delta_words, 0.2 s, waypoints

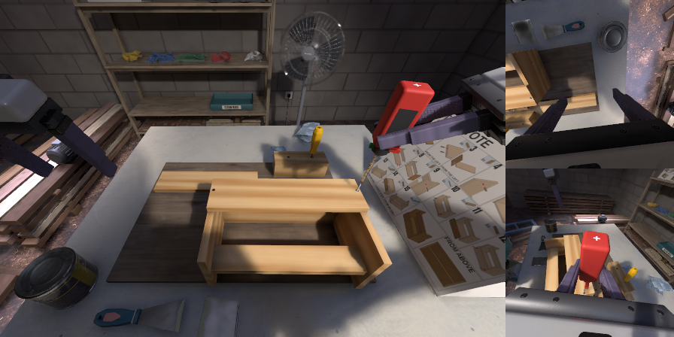R 242 194 303, -78 55 29, 34 -1 94, 42. L -326 241 258, 0 97 26, -100 0 1, 112. Base. Head 0 43. Camera 530, 0 68 73, 100 0 0

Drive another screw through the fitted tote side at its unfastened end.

R right 1 down 5 tipaway 0 close 10 L right 0 B500500500 E501500
